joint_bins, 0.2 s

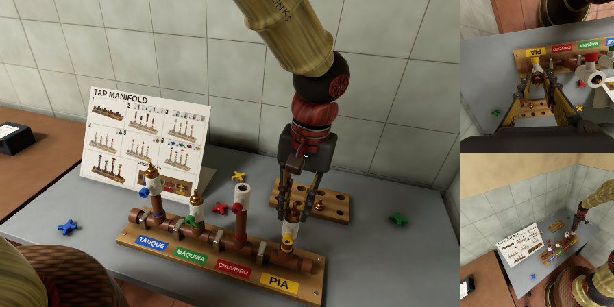R joints 65 9 32 96 0 43 -39, 249 -476 205, 0 1 -100, 44 90 0, 27. Torso joints 263. Base. Camera -177 -322 638, 82 -4 -57, -4 -100 2

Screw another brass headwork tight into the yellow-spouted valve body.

128 128 128 128 129 128 211 2 128 128 128 128
